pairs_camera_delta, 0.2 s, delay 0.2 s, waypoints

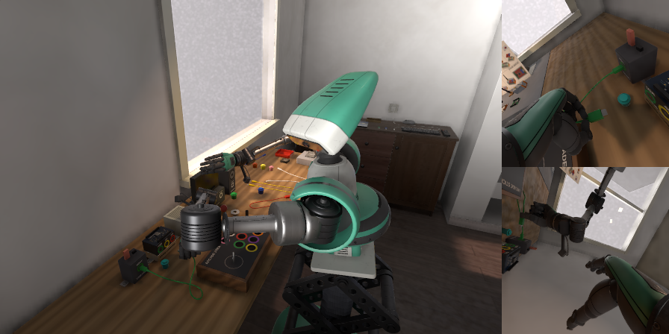R -188 13 1109, -97 20 -11, 13 6 -99, 96, tips 15 -12 123, 21 106 124, 4 106 125, -13 107 122, -28 104 102. L -219 317 965, -8 90 44, 30 -40 87, 0, tips 17 -37 106, 19 -53 108, 7 -45 63, -10 -42 56, -22 -42 51. Base. Camera 746, 0 -91 -41

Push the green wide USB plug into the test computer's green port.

R: position x=+0 y=+0 z=-1 thumb thumb_x=+0 thumb_y=+0 thumb_z=+0 index index_x=+0 index_y=+0 index_z=+0 middle middle_x=+0 middle_y=+0 middle_z=+0 ring ring_x=+0 ring_y=+0 ring_z=+0 little little_x=+0 little_y=+0 little_z=+0 | L: position x=-15 y=+10 z=+9 rotation rx=+0.4 ry=-1.6 rz=-1.7 grip=+1 thumb thumb_x=+2 thumb_y=-7 thumb_z=-3 index index_x=+1 index_y=+7 index_z=-4 middle middle_x=+0 middle_y=+0 middle_z=+0 ring ring_x=+0 ring_y=+0 ring_z=+0 little little_x=+1 little_y=+1 little_z=+1 | base forward=+0 left=-1 turn_left=+0.0
